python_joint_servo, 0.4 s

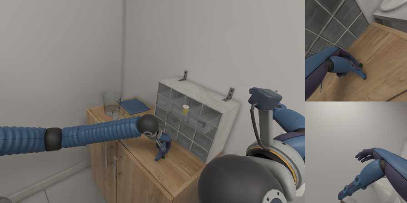R joints 50 42 -11 127 6 -69 129, 743 -354 521, 87 46 17, 46 -89 7, 116, tips 15 -27 139, 23 111 142, 6 111 142, -11 111 137. L joints 59 16 -49 92 25 -93 47, 830 8 19, -4 0 -100, -100 0 4, 16, tips 16 -18 145, 15 -63 142, 6 -36 80, -9 -31 70. Torso joints 298. Camera 354 -378 634, 62 63 -47, 75 -66 10
right.servo_j([0.879, 0.733, -0.189, 2.214, 0.106, -1.204, 2.257])
right.gripper.move(0.116)
right.move_thumb(0.015, -0.027, 0.139)
right.move_index(0.023, 0.111, 0.142)
right.move_middle(0.006, 0.111, 0.142)
right.move_ring(-0.011, 0.111, 0.137)
left.servo_j([1.027, 0.287, -0.858, 1.611, 0.434, -1.615, 0.827])
left.gripper.move(0.016)
left.move_thumb(0.016, -0.018, 0.145)
left.move_index(0.015, -0.063, 0.142)
left.move_middle(0.006, -0.036, 0.080)
left.move_ring(-0.009, -0.031, 0.070)
torso.move(0.298)

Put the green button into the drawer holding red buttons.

left.servo_j([1.011, 0.296, -0.858, 1.653, 0.429, -1.635, 0.841])
left.gripper.move(0.014)
left.move_thumb(0.015, -0.019, 0.145)
left.move_index(0.015, -0.062, 0.142)
left.move_middle(0.006, -0.035, 0.080)
left.move_ring(-0.009, -0.030, 0.070)
